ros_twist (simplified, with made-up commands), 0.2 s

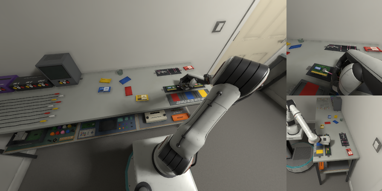R 536 -270 25, -1 61 -79, 100 1 -1, 0, tips 24 58 154, 27 75 156, 9 64 89, -15 61 79, -31 60 72. Base. Camera 16 143 636, 62 -10 -78, -16 -99 0

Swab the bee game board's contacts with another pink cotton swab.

twist: {linear: {x: 0.004, y: -0.199, z: -0.003}, angular: {x: 0.00, y: 0.00, z: 0.00}}
gripper: {position: 0.000}
thumb: {thumb_x: 0.000, thumb_y: 0.000, thumb_z: 0.000}
index: {index_x: 0.000, index_y: 0.000, index_z: 0.000}
middle: {middle_x: 0.000, middle_y: 0.000, middle_z: 0.000}
ring: {ring_x: 0.000, ring_y: 0.000, ring_z: 0.000}
little: {little_x: 0.000, little_y: 0.000, little_z: 0.000}
cmd_vel: {linear: {x: 0.000, y: 0.000}, angular: {z: 0.00}}
